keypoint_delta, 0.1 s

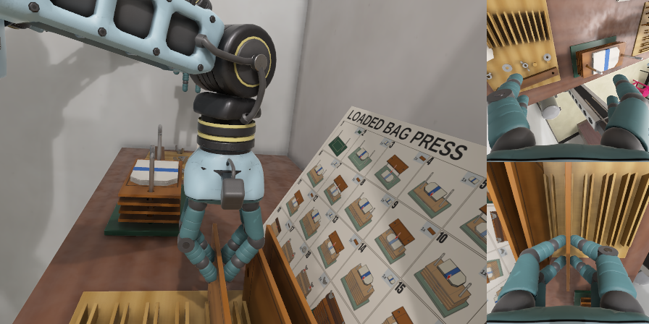R -7 222 364, 2 100 1, -99 3 -15, 2, tips 19 -8 131, 19 10 131, -19 9 131, -19 -8 131. L -143 68 988, -1 93 -38, -3 -38 -93, 112, tips 19 71 128, 19 -72 128, -19 -71 128, -19 71 128. Base. Camera 333, 3 27 96, 100 -10 0

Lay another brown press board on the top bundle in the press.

R500484500495499499504499500t500527481i500460467m500459466r500540466 L500500500t500500500i500500500m500500500r500501500 B500500500
